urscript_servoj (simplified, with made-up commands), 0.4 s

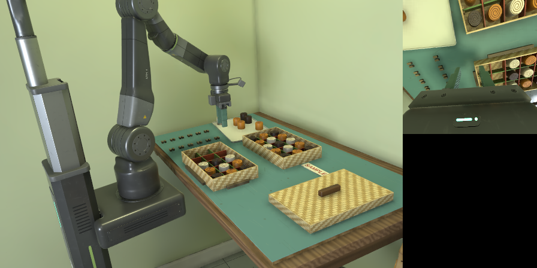R joints -14 21 102 0 58 31, 447 31 127, -1 -1 -100, -29 -96 1, 43. Torso joints 427. Base. Camera -274 -1042 554, 47 81 -34, 84 -53 -10
servoj([-0.2498, 0.3667, 1.7719, -0.0047, 1.0122, 0.5496])
rq_move(155)
set_torso([0.427])
set_base([0.000, 0.000, 0.0000])

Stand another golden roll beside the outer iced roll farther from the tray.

servoj([-0.3199, 0.5421, 1.5093, -0.0004, 1.0941, 0.6169])
